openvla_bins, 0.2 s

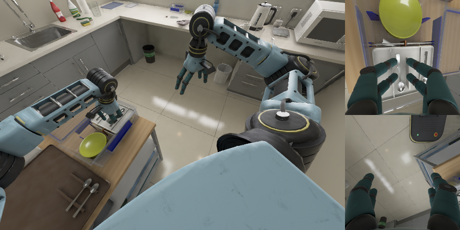R 85 -140 510, 0 56 83, -83 46 -31, 112, tips 19 -66 131, 19 66 131, -19 66 131, -19 -66 131. L -298 11 550, -32 54 78, -86 -52 1, 17, tips 19 15 131, 19 -18 130, -19 -17 131, -19 17 130. Base. Camera 578, 0 -55 -83

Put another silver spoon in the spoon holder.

128 128 128 128 128 128 255 128 128 128 128 128 128 128 128 128 128 128 128 122 139 99 128 133 125 33 128 128 128 128 128 128 128 130 128 128 126 128 128 128 128
